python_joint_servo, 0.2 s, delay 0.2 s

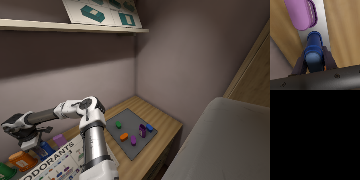R joints 25 102 -105 83 -76 77 153, 805 151 94, 0 1 -100, -99 14 0, 35. Torso joints 689. Base. Head -42 31. Camera 234 -61 655, 64 -58 -51, -67 -74 0
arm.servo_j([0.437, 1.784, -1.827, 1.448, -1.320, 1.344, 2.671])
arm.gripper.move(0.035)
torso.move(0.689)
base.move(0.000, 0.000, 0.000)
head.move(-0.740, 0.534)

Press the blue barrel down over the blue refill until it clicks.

arm.servo_j([0.424, 1.747, -1.859, 1.431, -1.348, 1.312, 2.669])
arm.gripper.move(0.025)
torso.move(0.687)
